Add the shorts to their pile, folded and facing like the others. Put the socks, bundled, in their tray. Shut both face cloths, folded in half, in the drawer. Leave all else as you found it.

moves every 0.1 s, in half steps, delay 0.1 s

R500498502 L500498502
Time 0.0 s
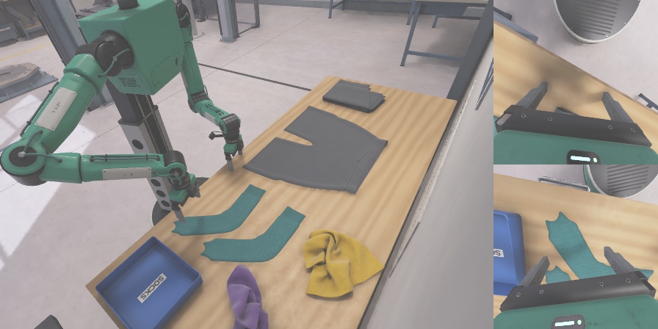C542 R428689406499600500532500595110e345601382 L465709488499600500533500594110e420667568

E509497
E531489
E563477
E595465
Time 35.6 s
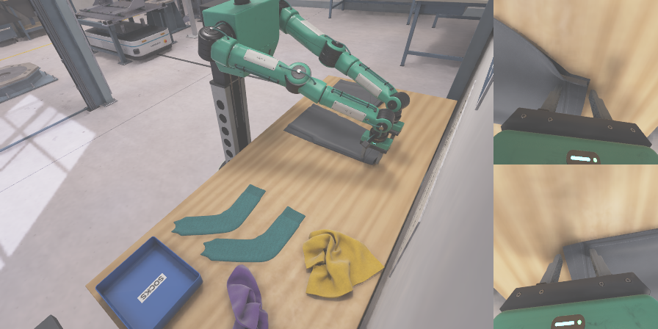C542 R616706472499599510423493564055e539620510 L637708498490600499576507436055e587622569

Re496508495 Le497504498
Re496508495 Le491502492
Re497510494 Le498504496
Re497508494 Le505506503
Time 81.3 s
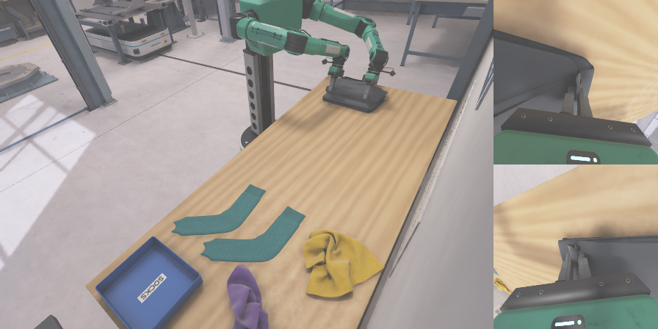C542 R606698619477592469557539572011e546613589 L645699588476592469443461428008e670637696

R494498500528500480500 L499496498526498480500
R494498500528500480500 L499496498526498480500
R492498500528498480500 L498496500526500478500
R492496500526498480500 L498494500526498478500
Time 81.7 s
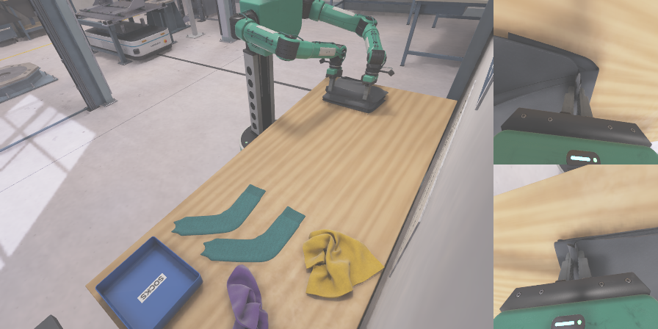C542 R605697619491599488561515578010e534616580 L645699587490599488438485423008e666632685

R494496500526500480500 L498494500526498478500e468472438
R493498502528500480500 L498496500526500478500
R494502500528498478500 L496498499527500476500
R494504500528498478500 L496502499527498476500
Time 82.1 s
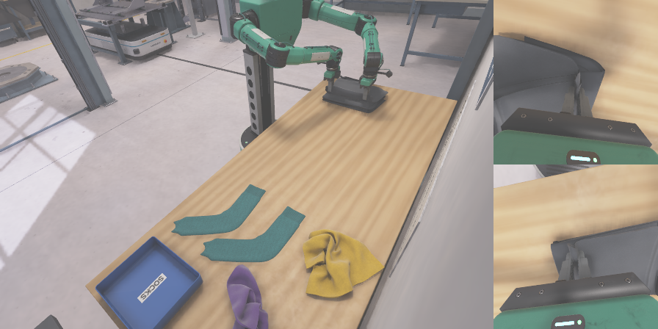C542 R605697619507599508562490578010e521621573 L645698587506600508438510422007e659627673

R494502500530500479500e437534480 L498500500529498476500
R494502500528500478500 L498500500529500476500
R494500500528498478500 L498498500527500476500
R494500500528498478500 L498498501526500478500
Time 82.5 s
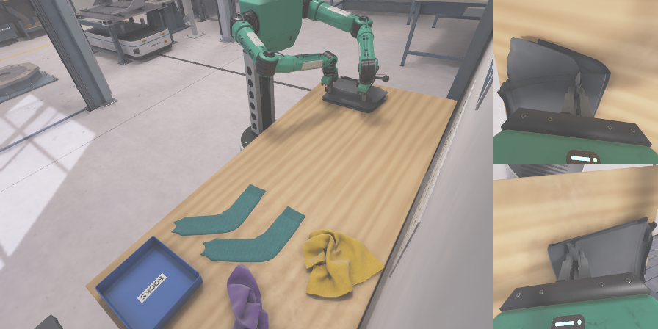C542 R605698618522593528558464573010e508628570 L645699587522593529442536427007e648625661

R494500500528500478500 L498500501526500478500
R494500500529500476500 L498500500527500476500
R494500499526500478500 L496498499526500478500
R494500499516500487500 L498496501516500487500
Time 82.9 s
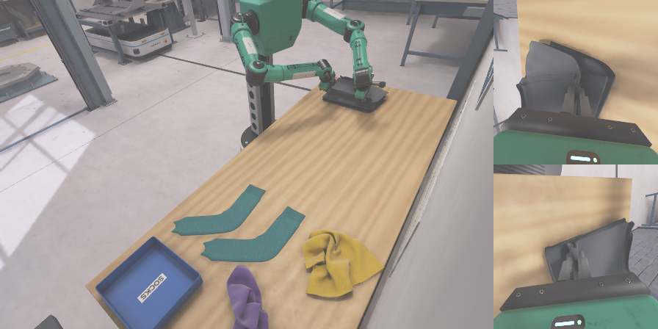C542 R605698618537581546550441563010e495638570 L645699586537581547450559437007e633627650

hold
L503498505
hold
hold
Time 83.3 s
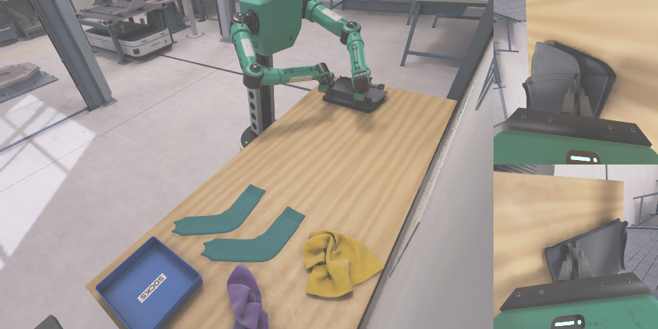C542 R604698618538579548549439562010e494640570 L645699586538579548451561438007e632627649

hold
hold
R494498499 L496498499
R491500496500500500510 L493498496500500500504
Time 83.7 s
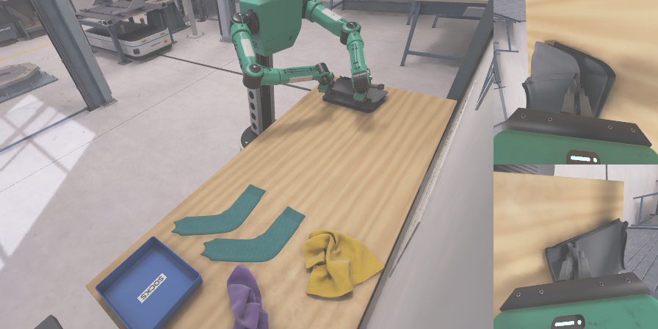C542 R604698617538579548549439562010e494640570 L644699586538579548451561438007e631627649

R491498496 L493496494
R495496497500498500509 L495494497500500500511
R499492498 L496492499
R498492500498500501511 L498492501498500501511
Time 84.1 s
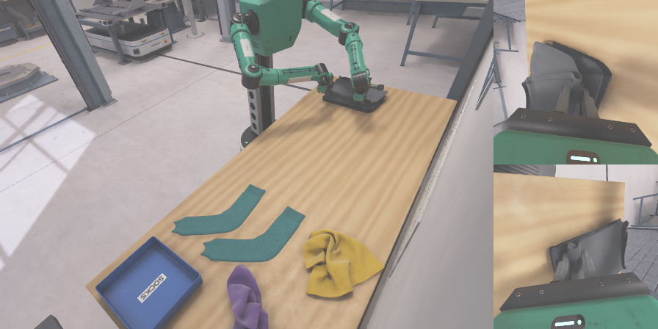C542 R603697616538579548549439562023e492639569 L643698584538579548451561438023e629627647

R496494499 L498494501
R495494497498500501500 L496494499498500501500
R488492489492500506500 L488492489492500506500
R483492479487500511504e507466489 L482490481487500511504
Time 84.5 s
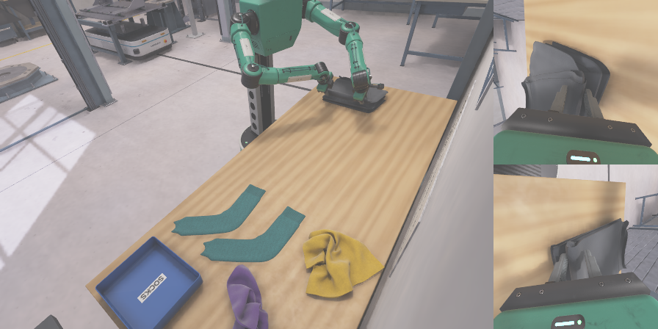C542 R601696615536582546550442564034e492637569 L642697583536582545450558436034e630626648

R481490477484500513500 L481490479484500513500
R481486479482500512500 L479488478482500512500e506488501
R486478484482500514500 L483478485482500514500
R490468489481500516500 L490466491482500514500
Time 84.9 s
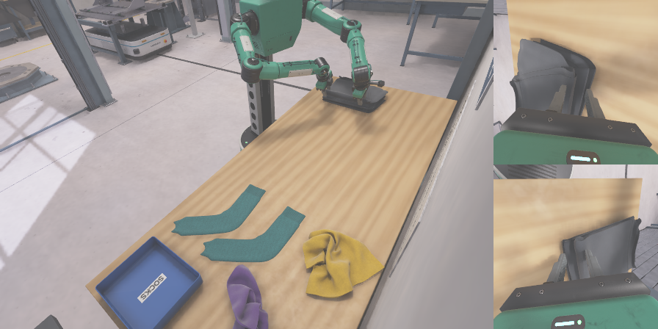C542 R597693609527590535555456571038e494628566 L638694578527590535444544430038e634623649

R493462496481500516500 L495462495480500515500
R495462497480500513500 L495460497480500515500
R493462494480500515500 L493460496481500516500
R491464494482500514500 L493462494482500514500
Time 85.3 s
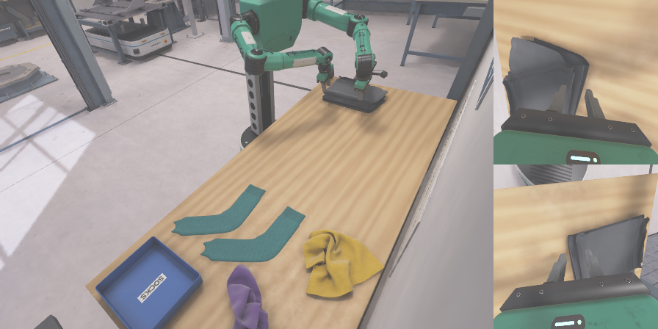C542 R596685607517596521560473576038e500618566 L636686576516596521440527424038e644620655

R495476497489500510500 L497476497
L498492501497500503500
hold
R500500502
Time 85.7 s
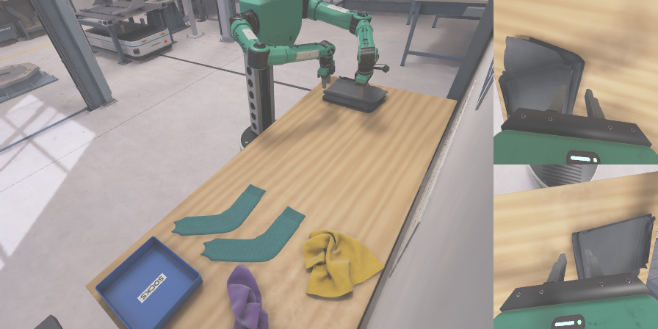C542 R595682607512598516561480577038e502615566 L636683575513598516439521423038e646619658

hold
hold
R499498506 L499496504
R499496506 L499496506
hold
